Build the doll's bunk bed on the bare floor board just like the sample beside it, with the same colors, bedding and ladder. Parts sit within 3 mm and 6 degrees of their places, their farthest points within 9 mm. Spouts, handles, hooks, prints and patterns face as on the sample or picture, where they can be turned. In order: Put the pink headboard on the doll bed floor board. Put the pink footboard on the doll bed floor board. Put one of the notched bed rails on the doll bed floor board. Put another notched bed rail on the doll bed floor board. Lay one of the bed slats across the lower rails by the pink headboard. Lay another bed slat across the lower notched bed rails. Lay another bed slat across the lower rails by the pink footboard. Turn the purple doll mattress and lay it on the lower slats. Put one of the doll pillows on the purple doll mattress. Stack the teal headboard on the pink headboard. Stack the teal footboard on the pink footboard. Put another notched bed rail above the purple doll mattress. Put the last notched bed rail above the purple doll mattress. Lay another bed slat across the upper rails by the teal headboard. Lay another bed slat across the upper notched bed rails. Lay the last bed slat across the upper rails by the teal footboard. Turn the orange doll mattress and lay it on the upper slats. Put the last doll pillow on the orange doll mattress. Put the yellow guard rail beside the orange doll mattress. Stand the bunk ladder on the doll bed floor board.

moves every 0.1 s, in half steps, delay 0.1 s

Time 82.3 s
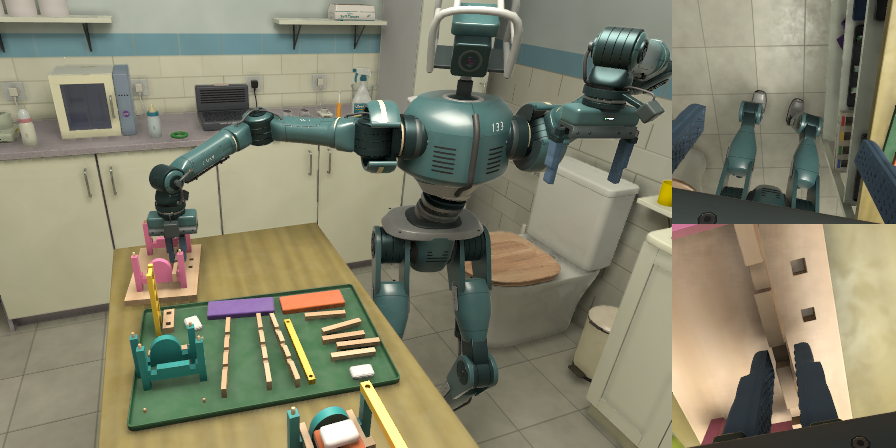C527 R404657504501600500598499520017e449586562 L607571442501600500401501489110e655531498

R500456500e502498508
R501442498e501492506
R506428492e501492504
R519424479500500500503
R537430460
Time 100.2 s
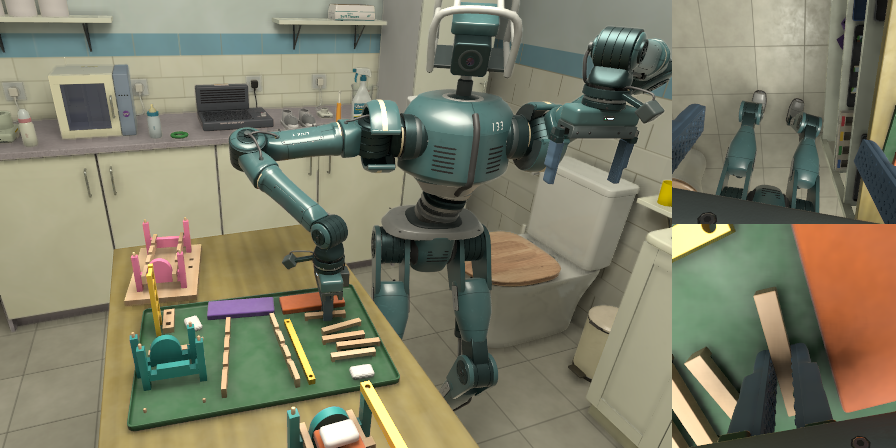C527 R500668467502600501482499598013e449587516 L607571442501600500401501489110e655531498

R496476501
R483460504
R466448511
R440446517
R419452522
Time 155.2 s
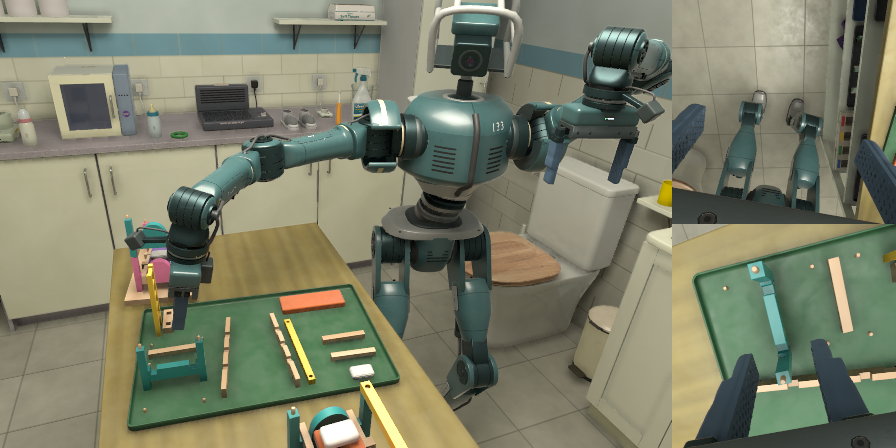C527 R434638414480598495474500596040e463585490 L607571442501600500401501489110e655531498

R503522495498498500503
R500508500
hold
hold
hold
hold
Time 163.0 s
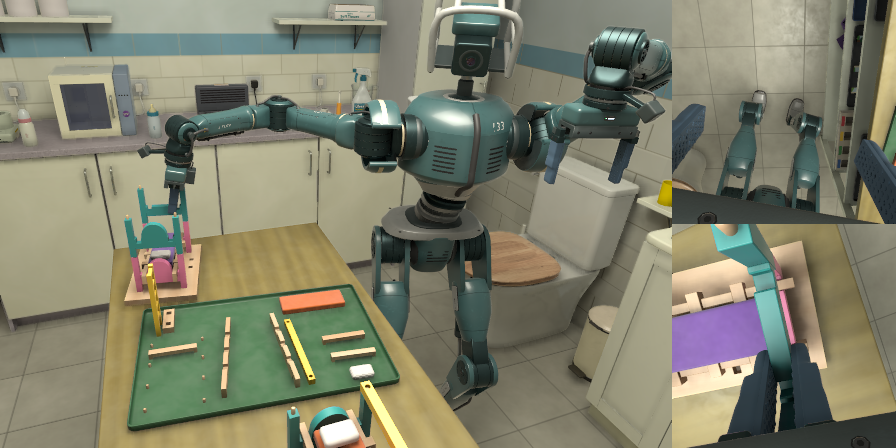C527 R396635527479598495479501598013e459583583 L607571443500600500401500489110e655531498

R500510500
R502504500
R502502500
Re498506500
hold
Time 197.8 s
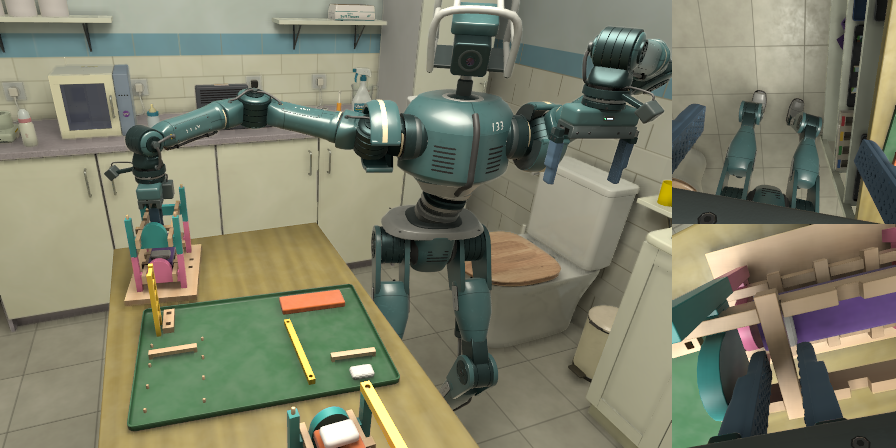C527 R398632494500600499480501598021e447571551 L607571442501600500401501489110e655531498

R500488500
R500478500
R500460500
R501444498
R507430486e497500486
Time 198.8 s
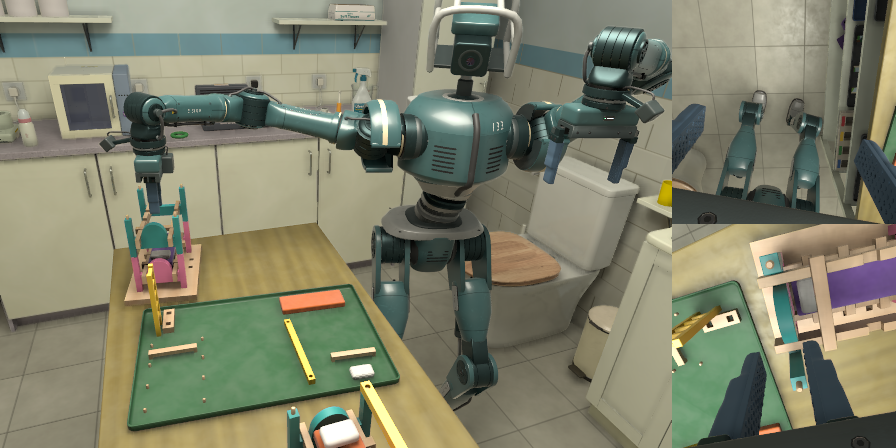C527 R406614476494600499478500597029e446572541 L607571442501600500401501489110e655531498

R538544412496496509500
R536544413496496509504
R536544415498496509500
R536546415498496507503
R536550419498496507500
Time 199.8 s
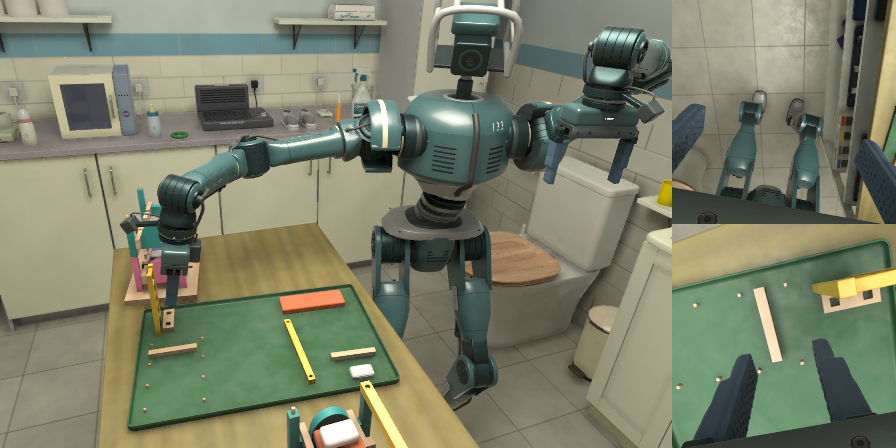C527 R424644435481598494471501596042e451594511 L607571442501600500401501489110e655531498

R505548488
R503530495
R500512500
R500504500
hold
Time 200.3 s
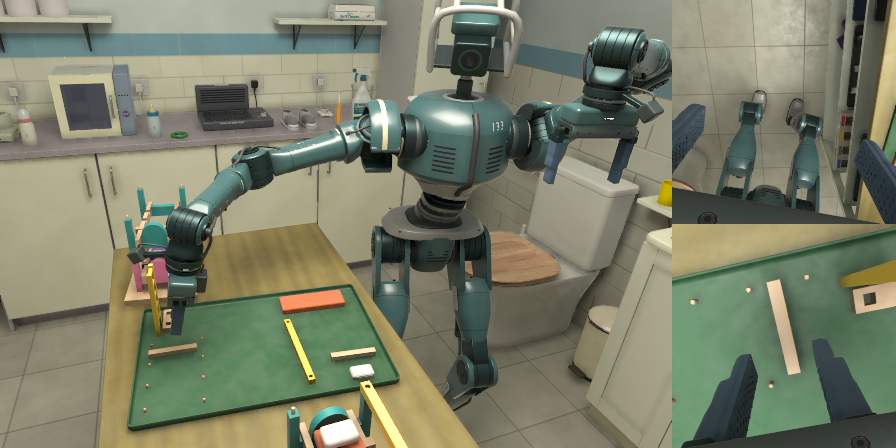C527 R425652433480598494471500596042e452596510 L607571442501600500401501489110e655531498

hold
R500510500500500500496
R500522500
R500540500500500500494
R500554500498500500494
R500554502
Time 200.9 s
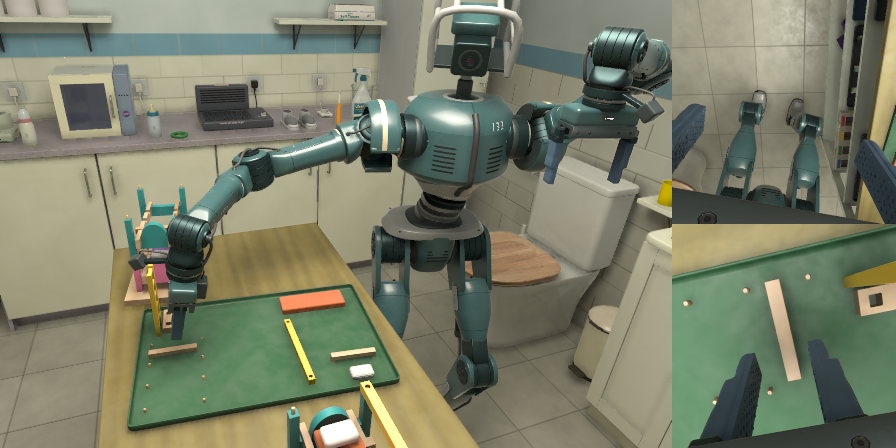C527 R425658433480598493471501596032e453599510 L607571442501600500401501489110e655531498

R500544500500500498494
R500530500
R500520500500500500496
R500510500
hold
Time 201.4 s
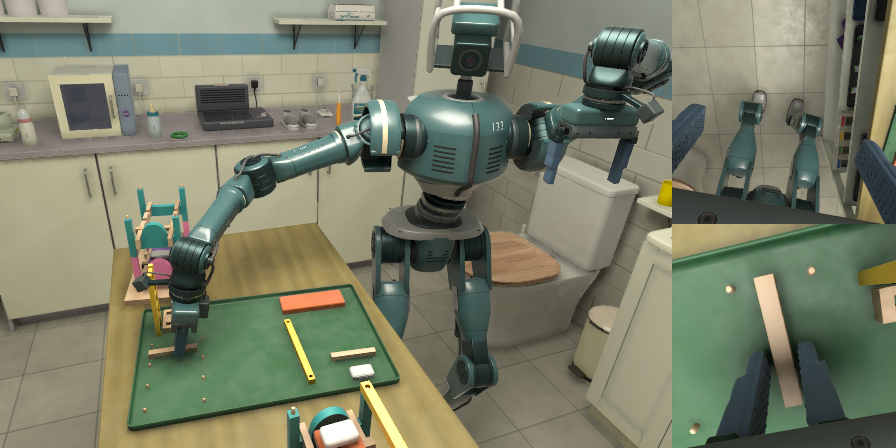C527 R425668433481598493471501596022e454601509 L607571442501600500401501489110e655531498

hold
hold
R500500500500500500494
hold
R500500500500500500494
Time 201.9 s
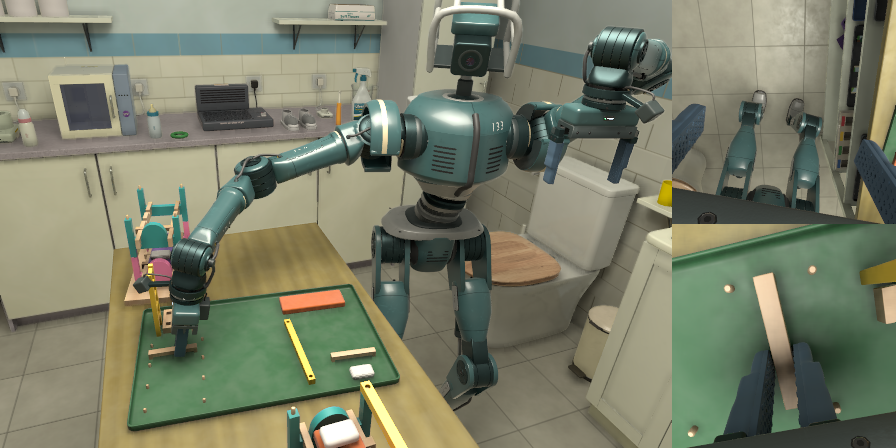C527 R425668433481598493471501596016e454601509 L607571442501600500401501489110e655531498

hold
R500500500500500500496
hold
R500494500500500500496
R500484500
R500464500
R500442500
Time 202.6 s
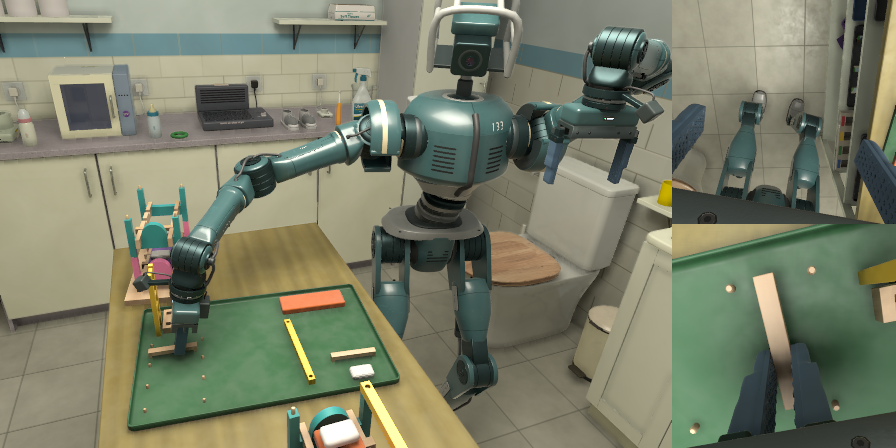C527 R425664433481598493471501596013e453600509 L607571442501600500401501489110e655531498

R500422500
R498406500
R499400504
R495398514
R489402530
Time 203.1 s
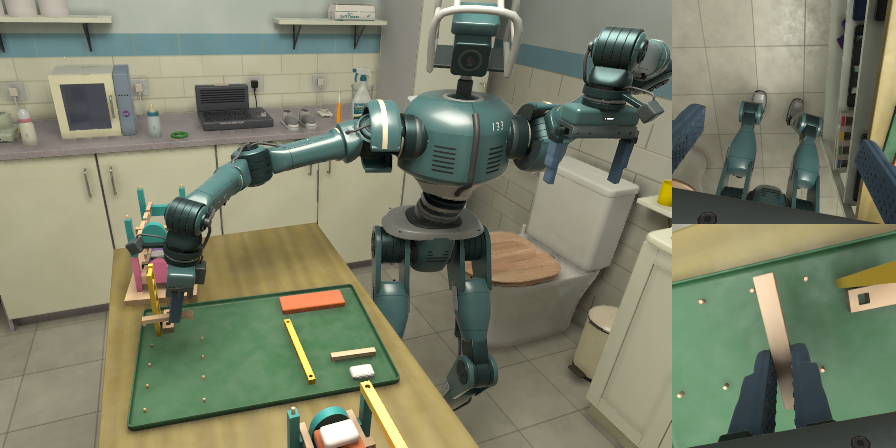C527 R425641434481598493471501596013e451592511 L607571442501600500401501489110e655531498

R481412548500502500500
R477426564
R472440577502502500500
R468450586502504500500
R467460591500504500500
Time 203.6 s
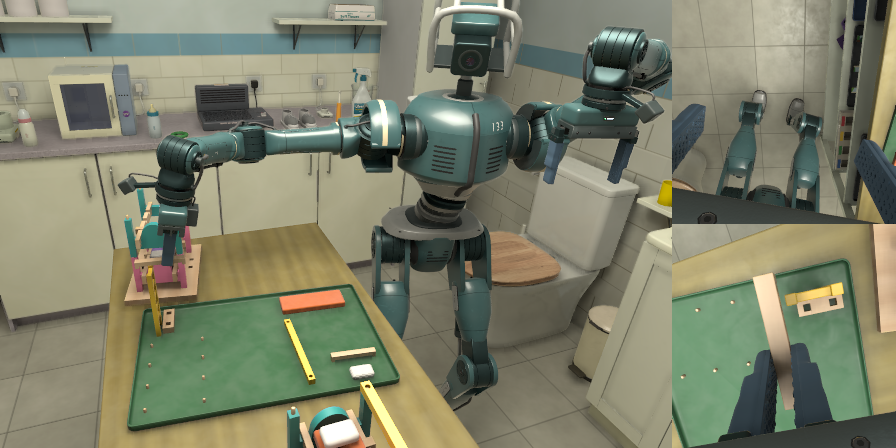C527 R417619453480598494473501596013e446581528 L607571442501600500401501489110e655531498

R467466593500504500500e497452585
R467468593
R465468593501504498500
R465466593
R465468593500504500500
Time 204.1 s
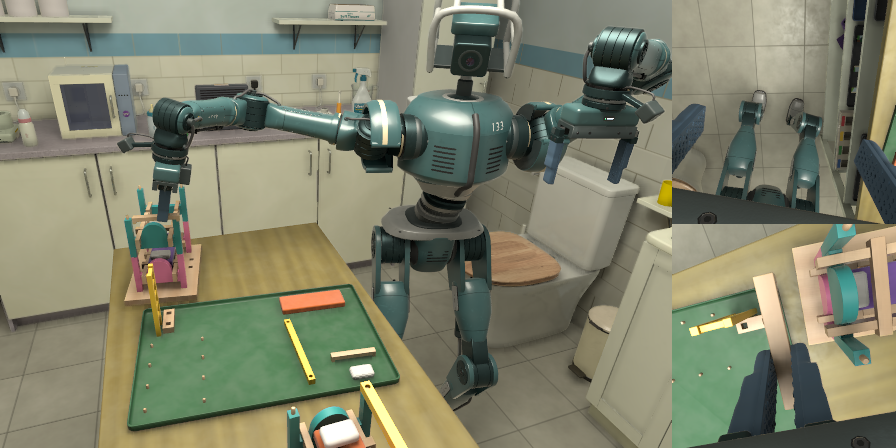C527 R409610476480598494476501597013e448569550 L607571442501600500401501489110e655531498

R466476595e516482566
R469492590500504500500e517492562
R469514584502504500500e518496555
R474538568e515502546
R482560546e510510533
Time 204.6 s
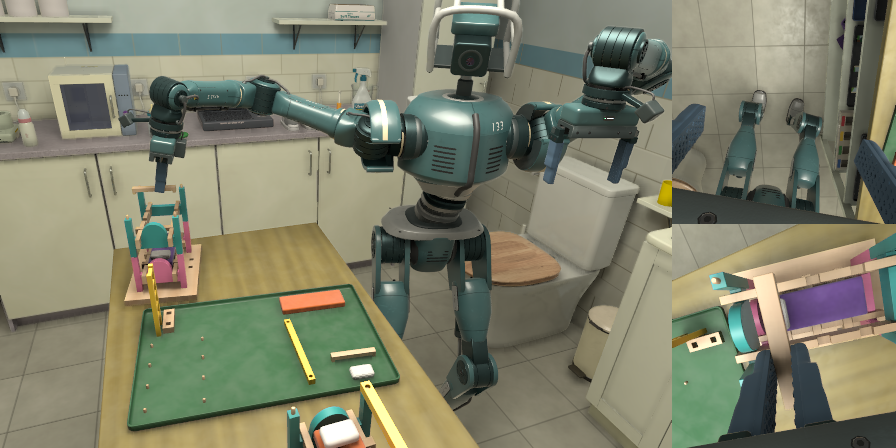C527 R400609501480598495479501598013e452566566 L607571443501600500401501489110e655531498

R492566525500502500500
R496556509
R499538502
R500524500
R500514498
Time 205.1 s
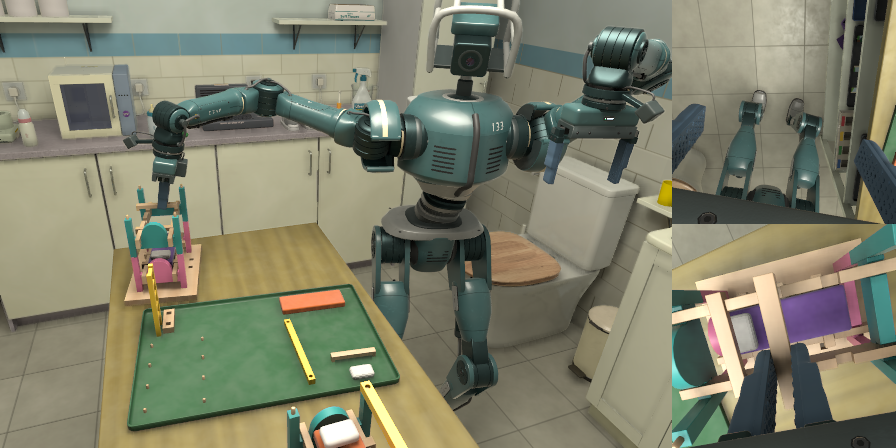C527 R398623506480598495480501598013e453568569 L607571442501600500401501489110e655531498

hold
hold
hold
hold
R502506500
R502514501
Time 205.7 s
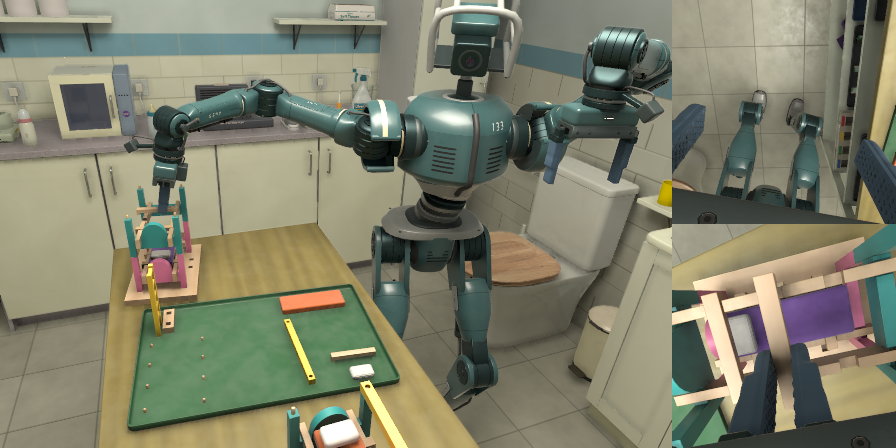C527 R398625505480598495480501598013e453569569 L607571442501600500401501489110e655531498

R500516502500498500500
R500514502
R500512500
R500512500
R500514500
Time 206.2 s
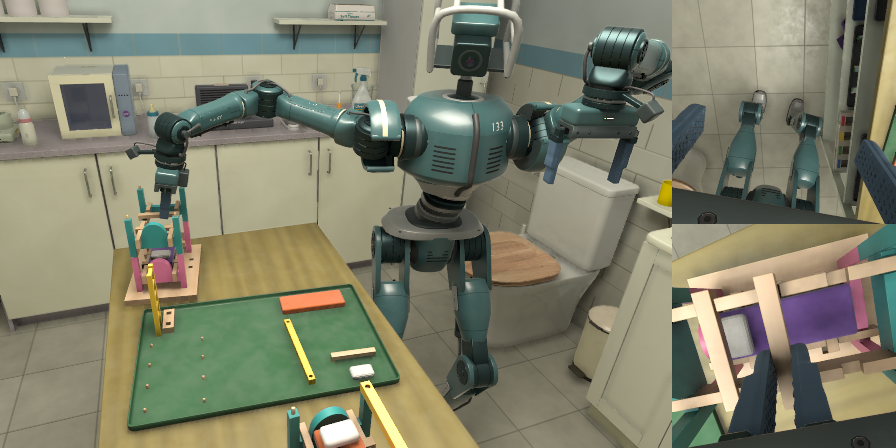C527 R398629506480598495480501598013e453569569 L607571442501600500401501489110e655531498

R500514500
R500512500
R500510500
hold
hold
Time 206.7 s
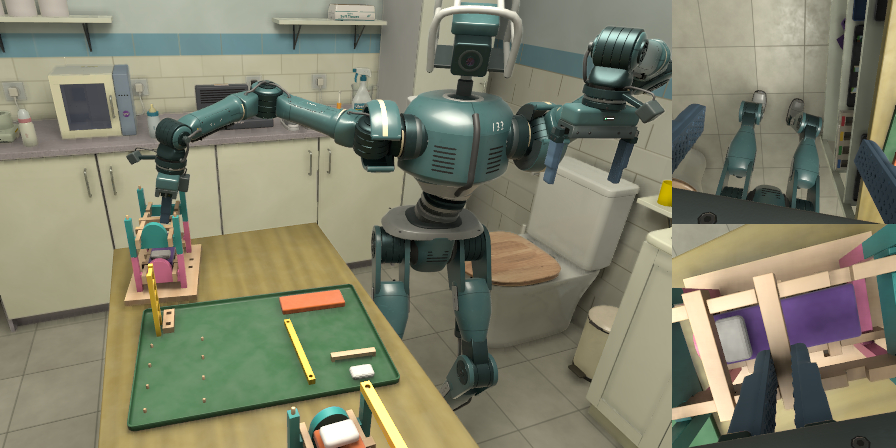C527 R398631506480598495480501598013e453570569 L607571443501600500401501489110e655531498

hold
R500504500502500500510
R500504500502500500508
hold
hold
R500492500
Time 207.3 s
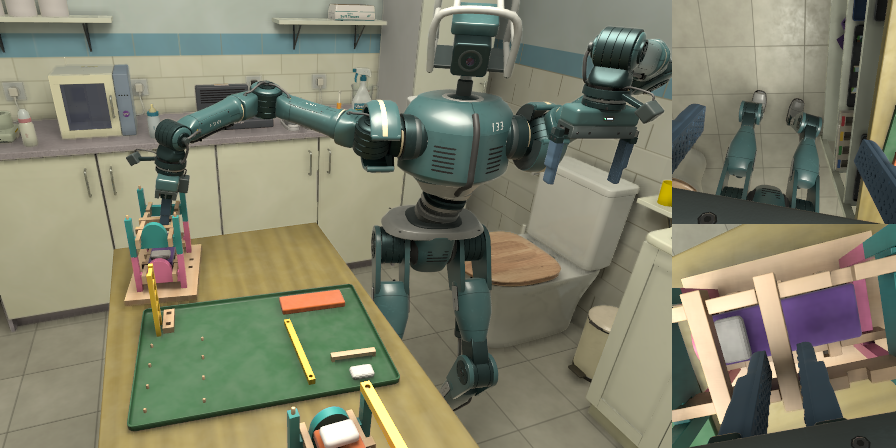C527 R398632506480598496480500598021e453570569 L607571442501600500401501489110e655531498

R500482500
R504470499e500500502
R514454497e504496507
R536458489500500498503e506490509
R569478479e507490511
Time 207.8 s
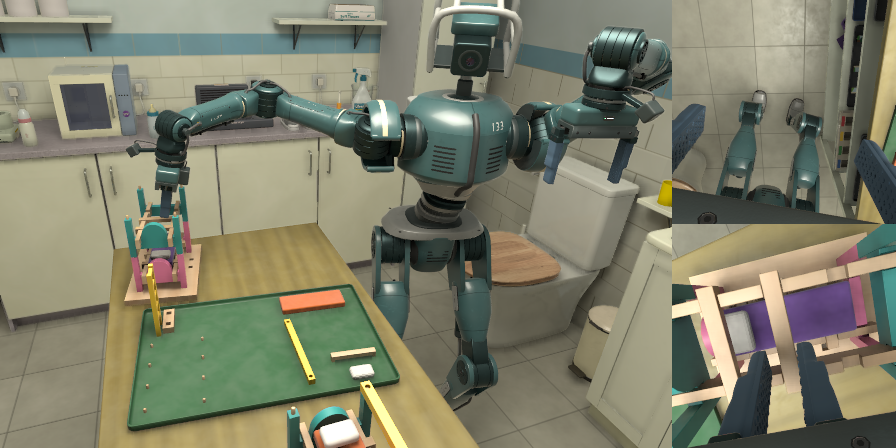C527 R401624505480598496480500598021e453568570 L607571442501600500401501489110e655531498

R590500471501500496500e507492511
R596516470501500496500e503496505
R597524468501500496500
R597526466501498496500
R596528464500498494504
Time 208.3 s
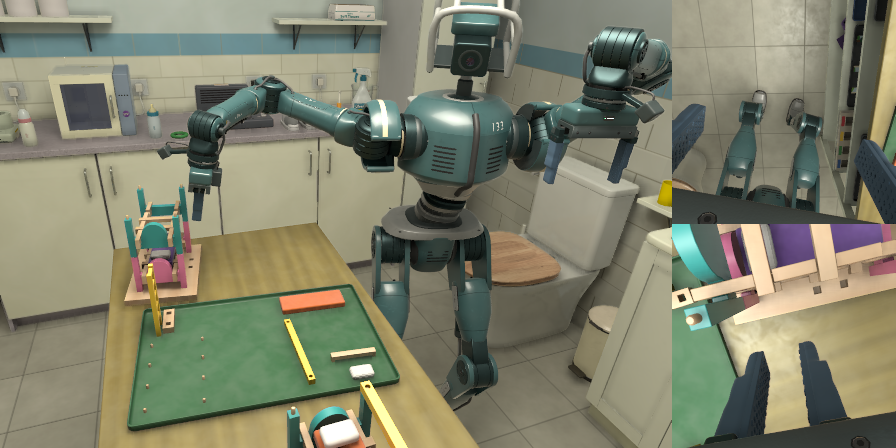C527 R426626497484599496479500598024e454567571 L607571442501600500401501489110e655531498

R593528460500500494500e485512473
R594528456500500494500
R592528455501498496500
R591528453501498496504
R589526451500500494500
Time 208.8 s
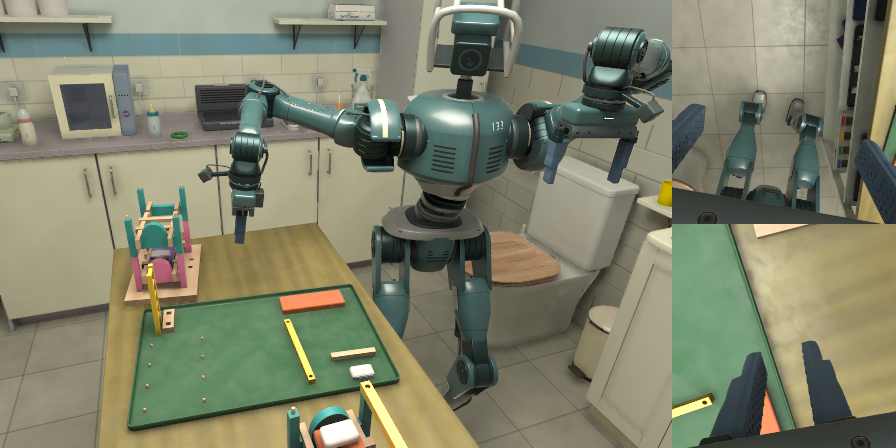C527 R455634484489599498478500598032e449569559 L607571442501600500401501489110e655531498

R588526447500500494500
R585528444501498496500
R584528440501498496504
R582526440500500494500
R581526437
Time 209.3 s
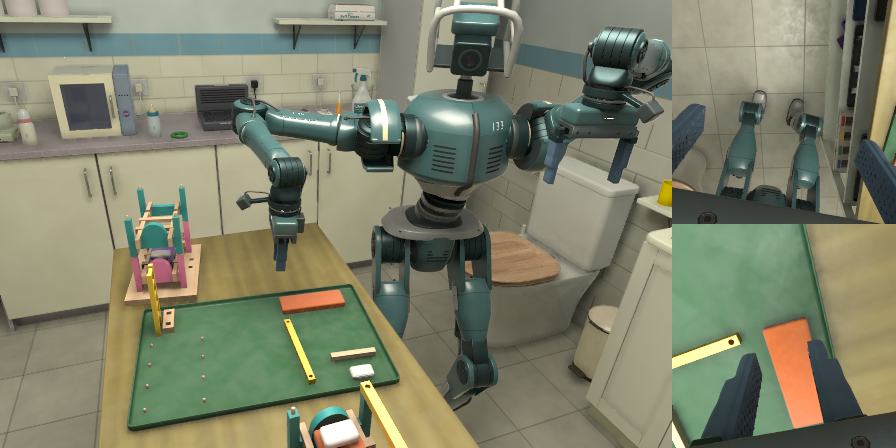C527 R479642469494600499478500597036e446579535 L607571442501600500401501489110e655531498

R579528435499500496500
R578528431501498496503
R575526430501498496500
R573526428499500494500
R570526427499500494500e543532415
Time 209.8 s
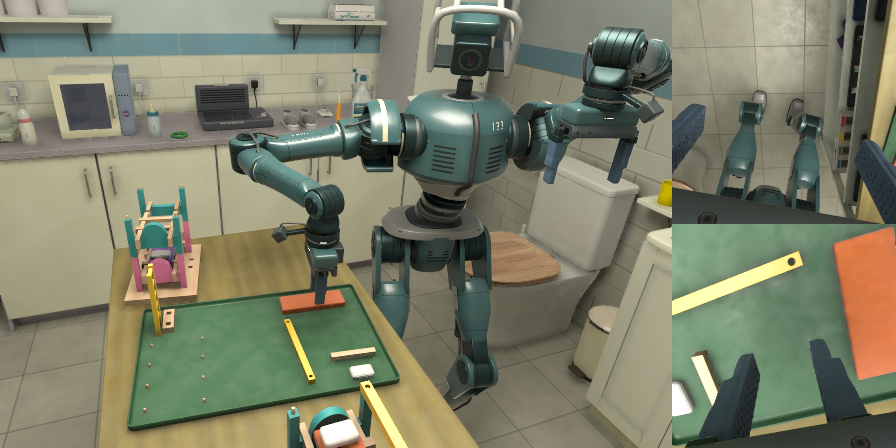C527 R498649452497600500477499597039e453593508 L607571442501600500401501489110e655531498

R566524432501498496503
R557520440
R543516456500500498500
R528510470
R515504484
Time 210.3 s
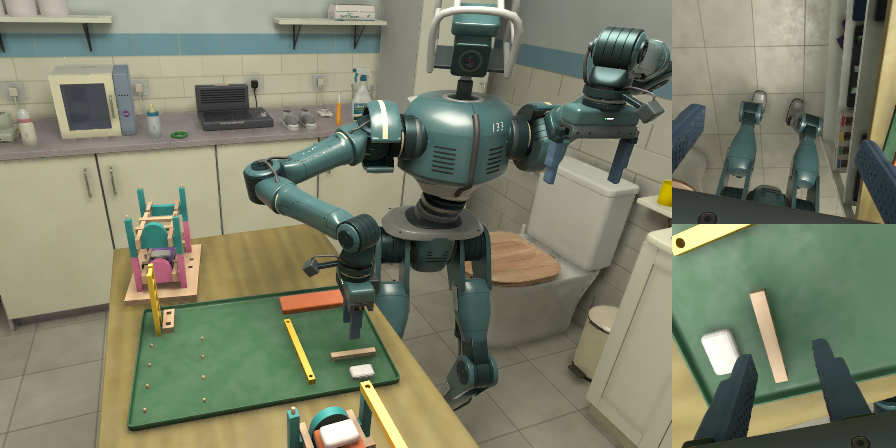C527 R513654436500600501477499597042e464599491 L607571442501600500401501489110e655531498

R505502495
hold
R500500500500500498500
hold
hold
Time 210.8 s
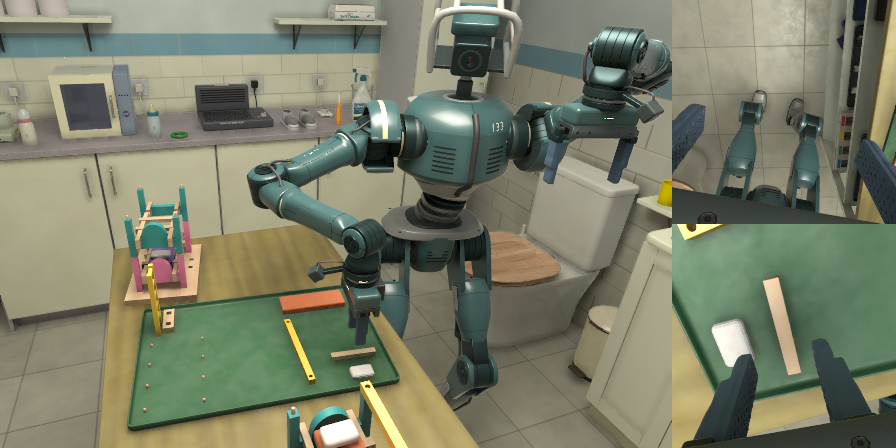C527 R515655435501600500477500597042e464599491 L607571442501600500401501489110e655531498

R500508500500498500495
R499520502
R499536502500500500494
R498548500
R500546500500500500494
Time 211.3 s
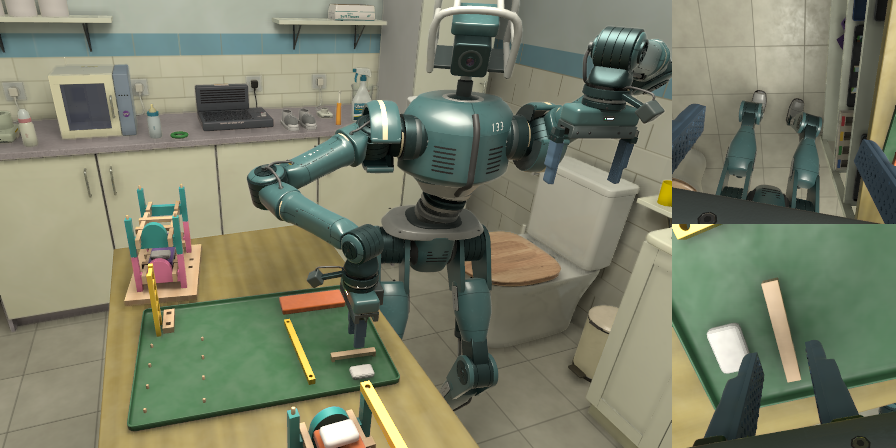C527 R514661435501600500476500597031e465601491 L607571442501600500401501489110e655531498

R500536500
R500524500
R500518500
hold
hold
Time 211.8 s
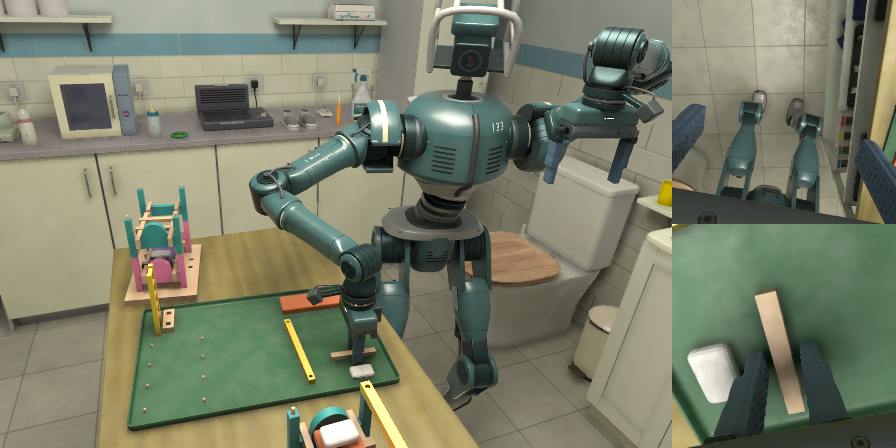C527 R514669435501600500476500597025e465604491 L607571442501600500401501489110e655531498

R502500500500500500497
hold
R500500500
hold
hold
R500498500500500500494
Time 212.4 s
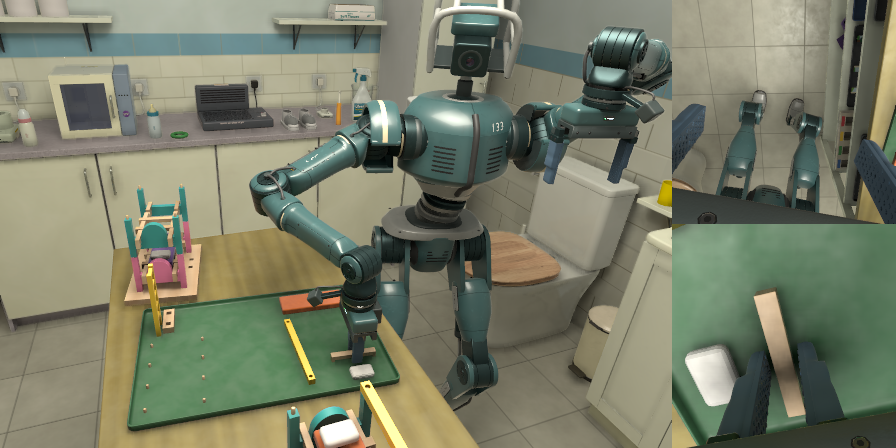C527 R515669435501600500476500597018e465604491 L607571442501600500401501489110e655531498

hold
R500500500500500500494
hold
R500500500500500500496
hold
R500496500500500500496
R498486500
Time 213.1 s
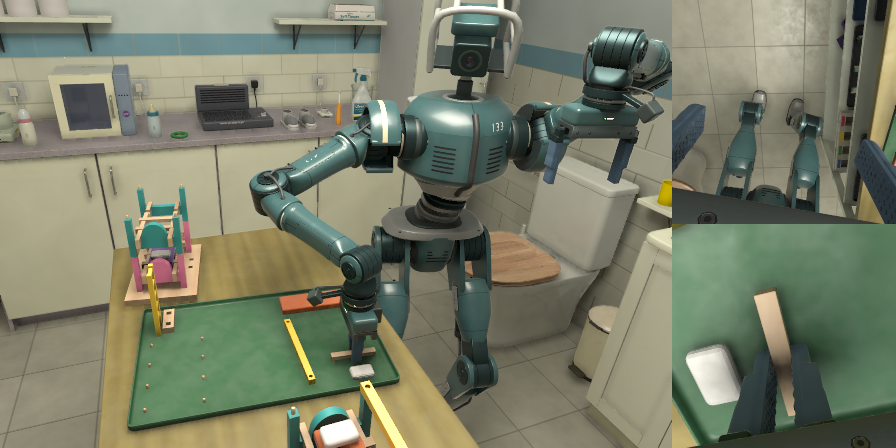C527 R515668435501600500476500597013e465603491 L607571442501600500401501489110e655531498

R492468508
R483452521
R468448537
R449450554
R438458567
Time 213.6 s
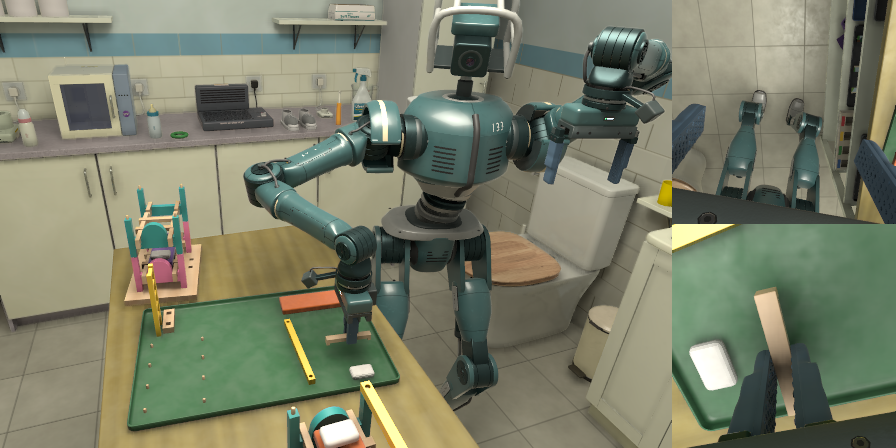C527 R507656443501600500476500597013e457597500 L607571442501600500401501489110e655531498

R434466574500502500500
R432470575
R432470573
R432470573
R429470571
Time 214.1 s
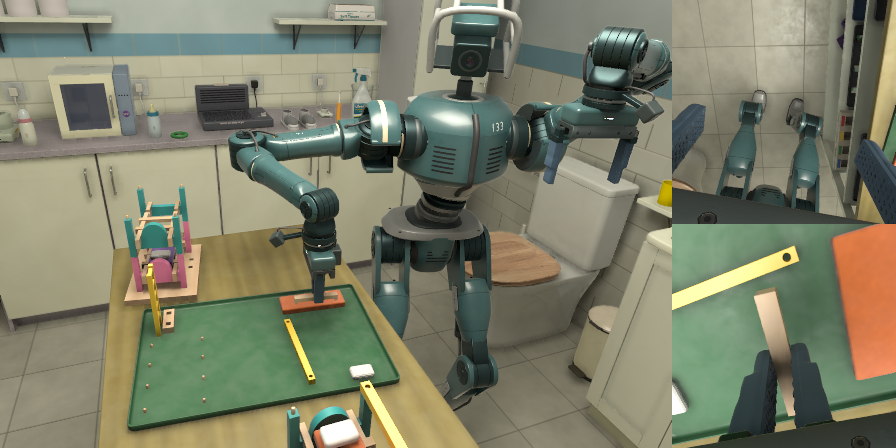C527 R488647463501600499477501597013e447584526 L607571442501600500401501489110e655531498

R426470568
R426470566502502500500
R423472564
R421470563e516466589
R420470559e519476586
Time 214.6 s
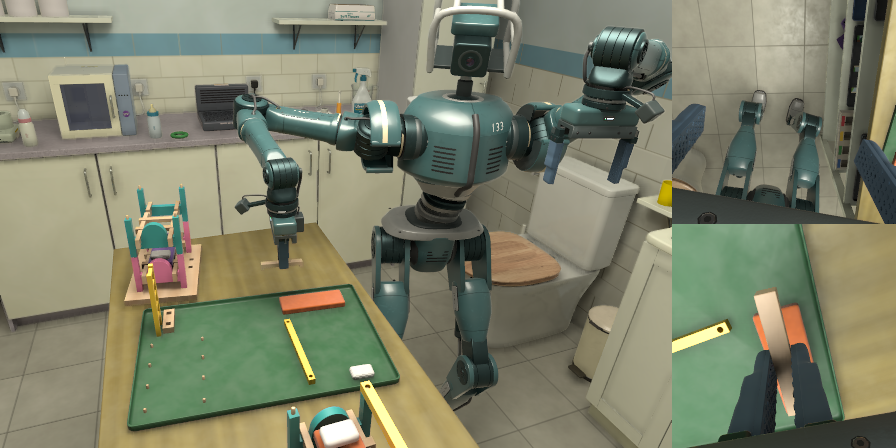C527 R469640480501600500478501598013e448571553 L607571442501600500401501489110e655531498

R419470557
R417470556
R416470552500502502500
R413470548
R413470546
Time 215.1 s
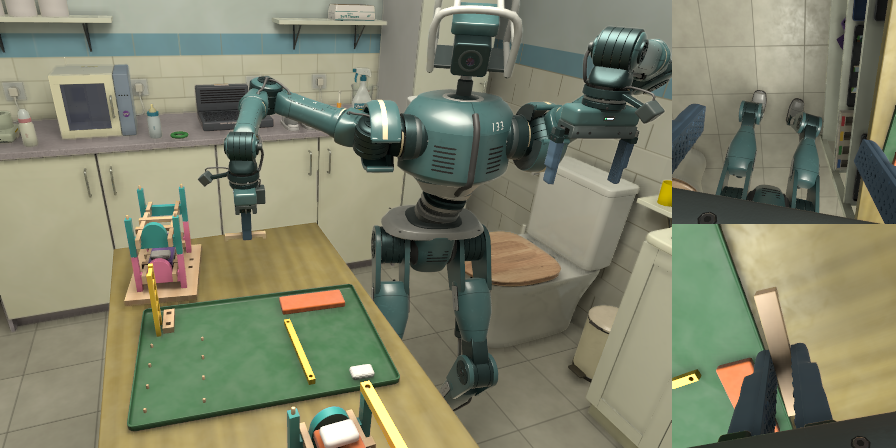C527 R444630496501600499479501598013e454565570 L607571442501600500401501489110e655531498

R410470545e509502520
R410470543
R411472539502502500500
R410472537
R408472535
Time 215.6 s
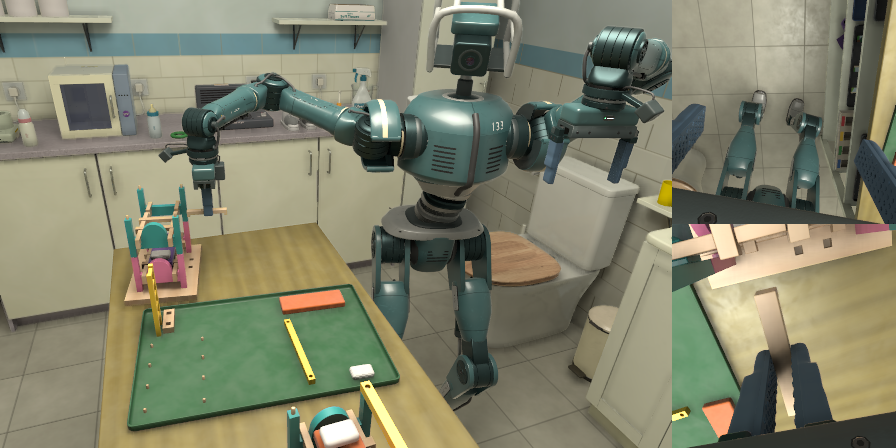C527 R421623506501600500480500598013e455565573 L607571443501600500401501489110e655531498

R408472535
R411482532
R417498529e484516469
R436516524500502502500
R464530513
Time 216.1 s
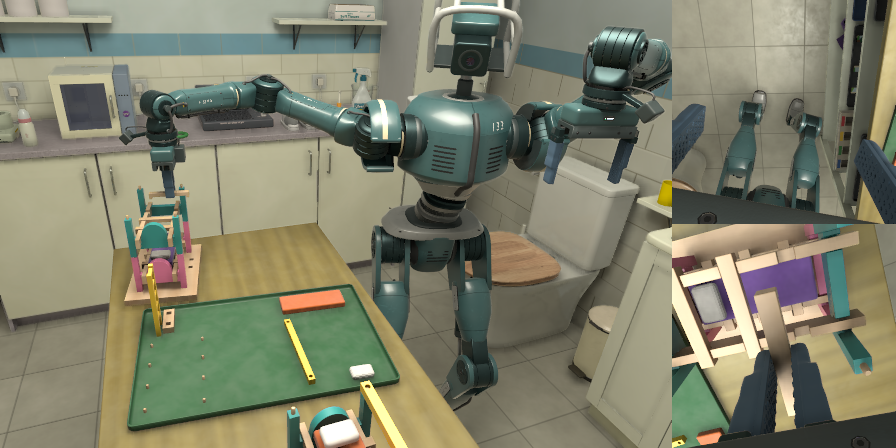C527 R397619516501600500480500598013e452567566 L607571442501600500401501489110e655531498

R484532504
R496524499
R500514498
hold
hold
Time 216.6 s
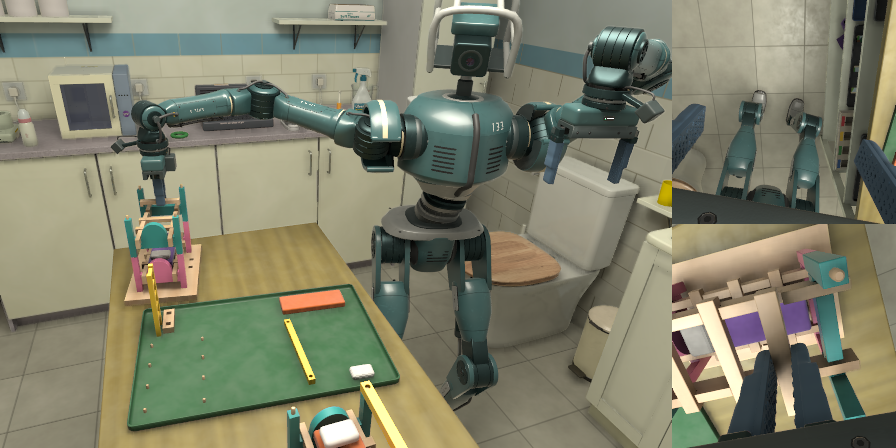C527 R393625517500600500481500598013e451569565 L607571442501600500401501489110e655531498

R500500500
hold
R500504502
R500510502498498500500
R500514500
R498514500
R500514500
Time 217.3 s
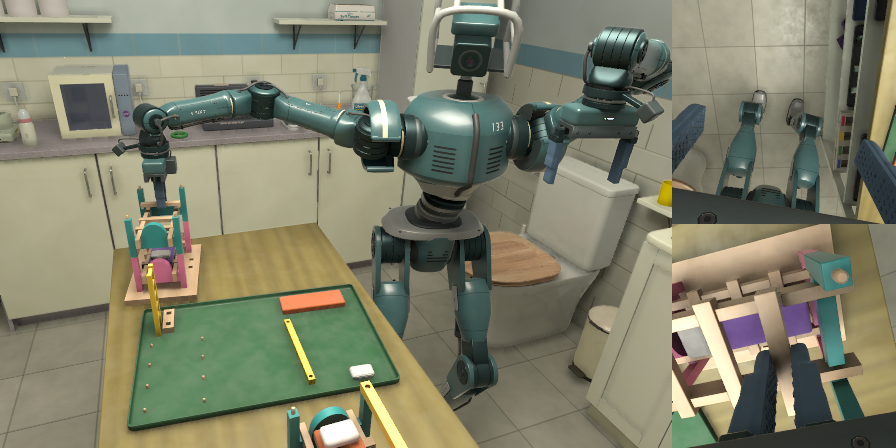C527 R393627517500600499480501598013e451570565 L607571443501600500401501489110e655531498

R500512500
R500512500
R500514500
R500512500
R500510500
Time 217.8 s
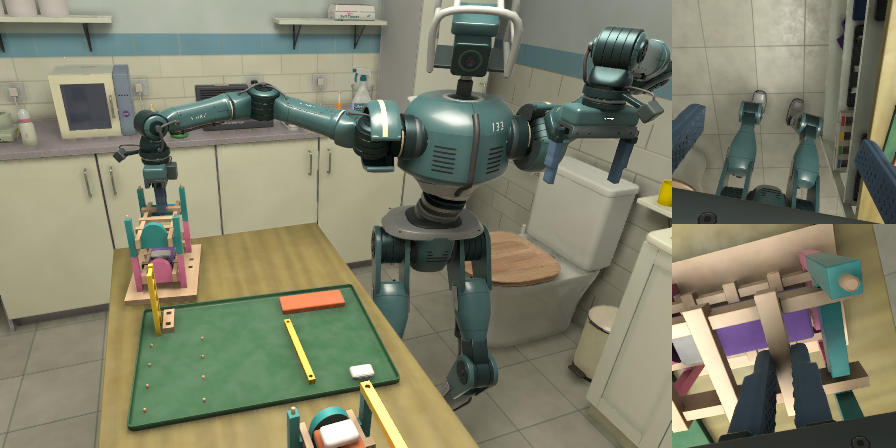C527 R393631517500600499480501598013e451570565 L607571442501600500401501489110e655531498

R500508500
hold
hold
R500506500500500500510
R500506500500500500508
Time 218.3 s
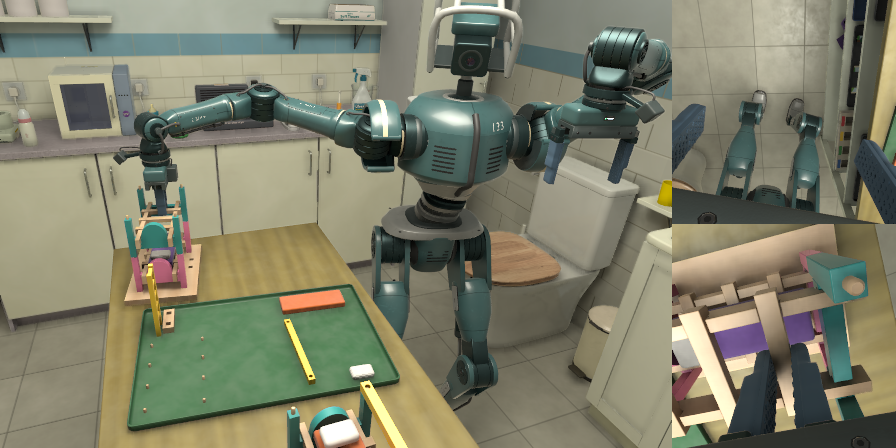C527 R393632517500600499480501598015e451571565 L607571443501600500401501489110e655531498

R500504500
hold
R500496500
R500488500
R500476500
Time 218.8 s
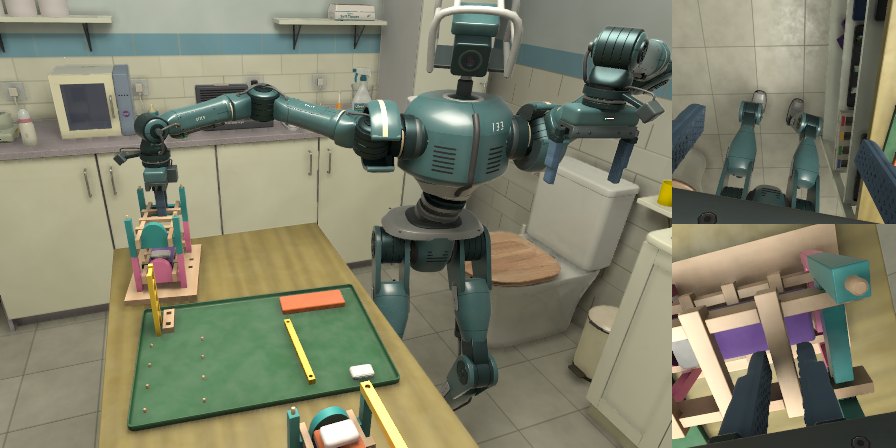C527 R393631517500600499480501598021e451570565 L607571442501600500401501489110e655531498

R506460499
R519450493500500500507
R550464477e512488522
R580488466500498500512e514492530
R593510460e513494528
